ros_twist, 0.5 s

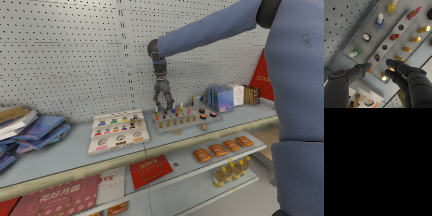R 751 -240 113, -4 -6 -100, -81 -59 7, 38, tips 0 -31 176, 15 30 178, -15 29 178. Base. Head -18 28. Camera 143 -33 450, 84 -27 -47, -31 -95 0

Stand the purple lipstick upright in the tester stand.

twist: {linear: {x: 0.000, y: -0.002, z: -0.015}, angular: {x: 0.00, y: 0.00, z: -0.01}}
gripper: {position: 0.037}
thumb: {thumb_x: 0.000, thumb_y: 0.004, thumb_z: 0.000}
index: {index_x: 0.000, index_y: -0.006, index_z: 0.000}
middle: {middle_x: 0.000, middle_y: -0.004, middle_z: 0.000}
cmd_vel: {linear: {x: 0.000, y: 0.000}, angular: {z: 0.000}}
head: {pan: 0.00, tilt: 0.00}
